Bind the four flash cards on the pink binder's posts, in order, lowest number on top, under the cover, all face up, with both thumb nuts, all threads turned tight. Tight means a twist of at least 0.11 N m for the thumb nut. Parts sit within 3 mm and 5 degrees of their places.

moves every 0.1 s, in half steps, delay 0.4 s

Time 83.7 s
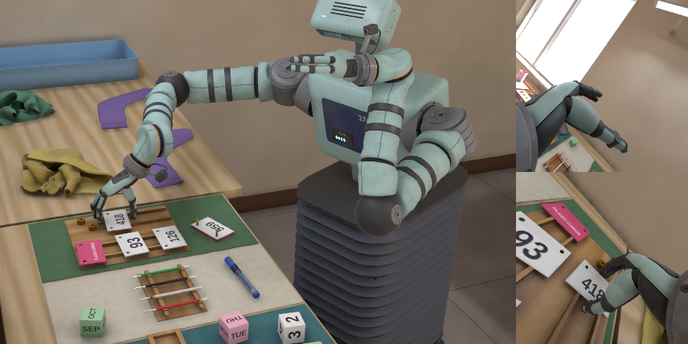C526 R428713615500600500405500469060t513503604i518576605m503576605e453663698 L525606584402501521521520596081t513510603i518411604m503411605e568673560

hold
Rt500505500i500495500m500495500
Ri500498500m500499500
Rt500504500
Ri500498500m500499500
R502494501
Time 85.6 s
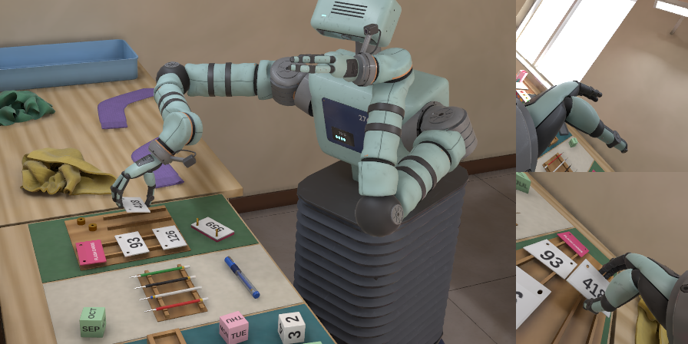C526 R440703615486597483410480461051t513507604i518571605m503571605e453659705 L525606584402501521521520596081t513510603i518411604m503411605e568673560

R582496495520478490500e499488458
R571496494523482487500
R563498495524486485500
R552502496522488484500
R541508497517492487500
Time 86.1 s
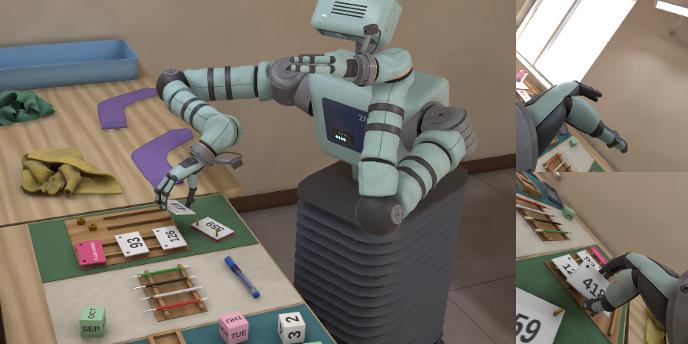C526 R465703614483596479423474442051t513507604i518571605m503571605e453662701 L525606584402501521521520596081t513510603i518411604m503411605e568673560

R530514497509496491500
R519516500506498496500
R508516501
R504512501501500498500
R502506501
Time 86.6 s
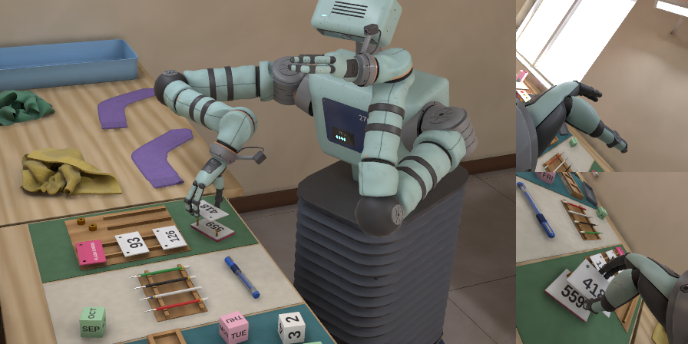C526 R481704613497600498429496430051t513507604i518571605m503571605e453660690 L525606584402501521521520596081t513510603i518411604m503411605e568673560

R502502501
hold
hold
R502498501
hold
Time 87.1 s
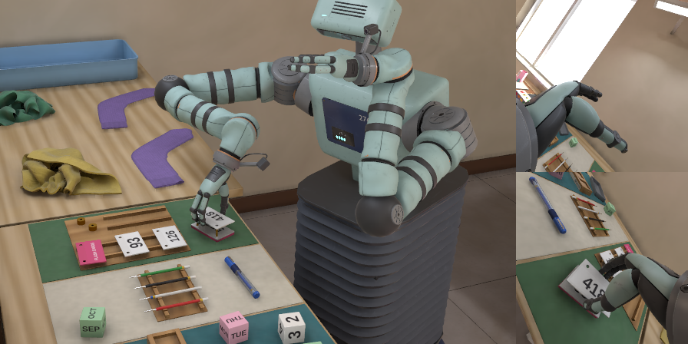C526 R483708612500600500430500429051t513507604i518571605m503571605e454663688 L525606584402501521521520596081t513510603i518411604m503411605e568673560

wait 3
R501498503498498499500t501506500i499496500m500498500
R501500503498496499500t501507500
R501502503m500497500
R501504503
R502506501
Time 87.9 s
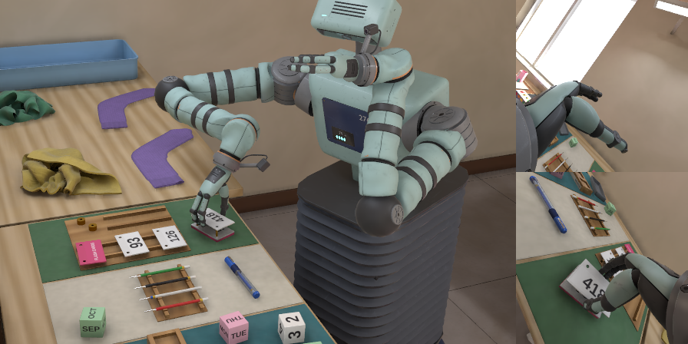C526 R483709612500600500430500429051t513507604i518571605m503571605e454663688 L525606584402501521521520596081t513510603i518411604m503411605e568673560

R502506501t500507500
R502508501
R502508501
R502508501
R502510501
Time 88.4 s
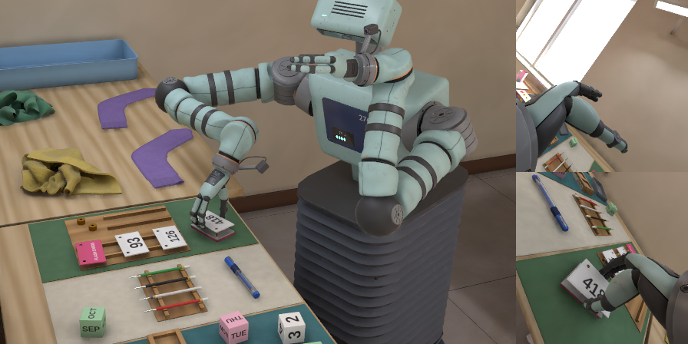C526 R483711612501600499431500428050t513508605i517571605m503571606e454664690 L525606584402501521521520596081t513510603i518411604m503411605e568673560

R501508503
R501502503
hold
R502498501
Rt499506499i501496500
